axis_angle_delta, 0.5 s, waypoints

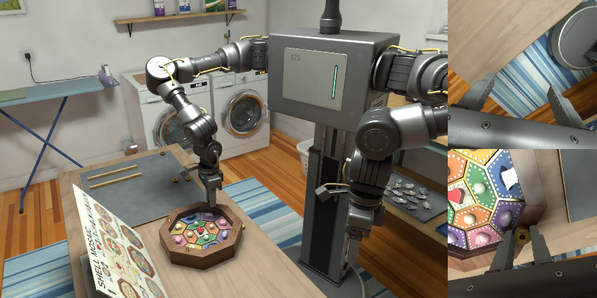R 414 -194 76, 0 0 -100, -38 -93 0, 24. L 430 318 214, 1 -3 -100, -93 -36 0, 80. Base. Camera 1020 529 763, -61 -65 -46, -71 70 -5

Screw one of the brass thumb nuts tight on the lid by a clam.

right position: 0.0 0.0 0.0; rotation: 0.00 0.00 -1.00 57.3; gripper: 0.0
left position: 0.0 0.0 0.0
base: 0.0 0.0 0.0
